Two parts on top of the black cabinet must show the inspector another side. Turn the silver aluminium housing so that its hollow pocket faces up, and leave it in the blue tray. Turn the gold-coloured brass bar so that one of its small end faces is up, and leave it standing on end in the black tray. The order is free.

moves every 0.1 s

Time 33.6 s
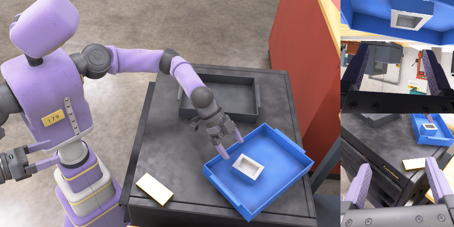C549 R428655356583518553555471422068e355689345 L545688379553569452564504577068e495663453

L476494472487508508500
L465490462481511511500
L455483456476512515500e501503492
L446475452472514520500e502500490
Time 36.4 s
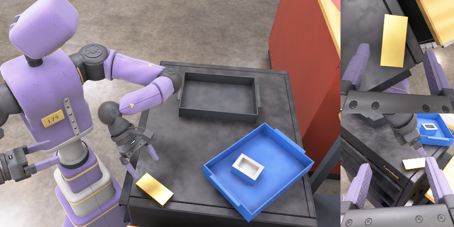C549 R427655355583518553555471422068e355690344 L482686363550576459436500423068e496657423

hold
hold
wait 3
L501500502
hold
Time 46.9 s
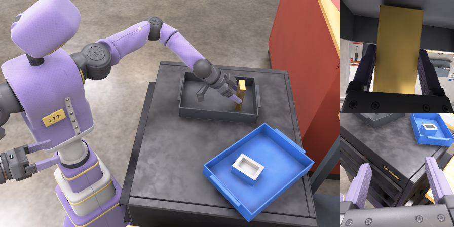C549 R428655356583518552555471422068e355689345 L560700448577564496506500600050e480649480

L497502501
hold
hold
hold
L498500500500500500518
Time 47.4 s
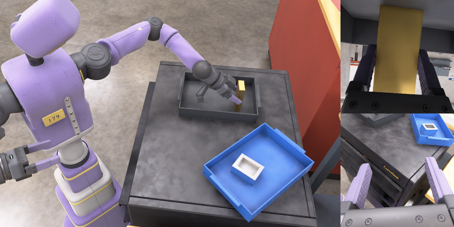C549 R428655356583518553555471422068e355689345 L560700448577564496506500600050e480649480

hold
hold
hold
L497496500
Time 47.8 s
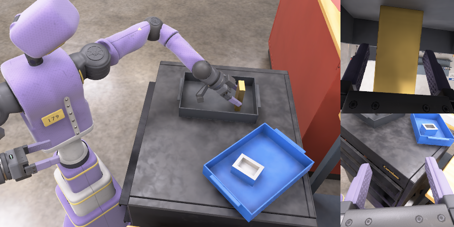C549 R428655356583518553555471422068e355689344 L560700448577564496506500600068e481650480

L494489501
L491482501500500499500
L488477501e491500509
L485474501e488497510
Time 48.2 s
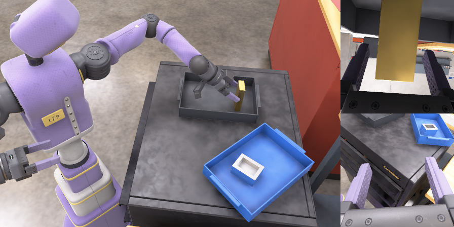C549 R428655356583518553555471422068e355689345 L557694448577563496506499600068e477648483

L482471501e487493510
L479471499e487496510
L476473499e487497509
L477478499e487494508
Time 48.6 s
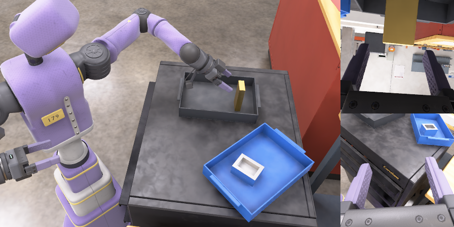C549 R428655356583518553555471422068e355689345 L548681448577563496506500600068e470646488

L481484499e491496505
L487489499
L494495500
hold
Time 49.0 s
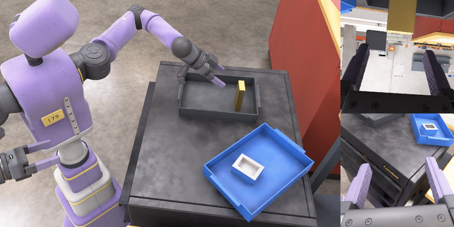C549 R428655356583518553555471422068e355689344 L542677447577563496506499600068e467645490

hold
hold
hold
hold
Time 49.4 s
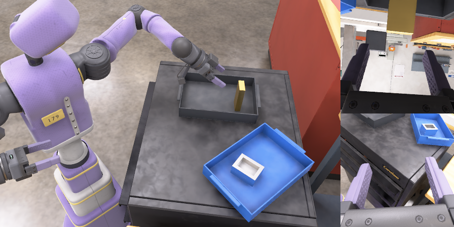C549 R428655356583518553555471422068e355689344 L543677447577563496506500600068e467645490

hold
hold
hold
hold
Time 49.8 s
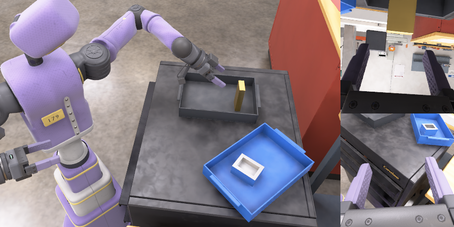C549 R428655356583518553555471422068e355689344 L543677447577563496506500600068e467645490

done
